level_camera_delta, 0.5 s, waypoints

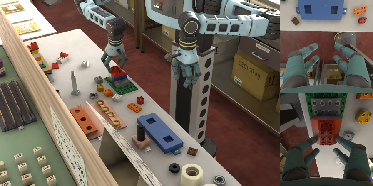R -136 831 1427, -10 98 17, -87 -1 -50, 43, tips 18 -29 130, 19 30 130, -19 27 131, -19 -27 131. L 155 704 1104, 0 100 0, -50 0 87, 40, tips 19 28 131, 19 -28 131, -19 -28 131, -19 28 131. Base. Camera 899, -1 57 82, 100 2 0

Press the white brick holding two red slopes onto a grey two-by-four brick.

R499486500502500500491t501504501i500495502m500500500r500501500 L498501498500500500499i500500500m500500500r500500499 B500500500
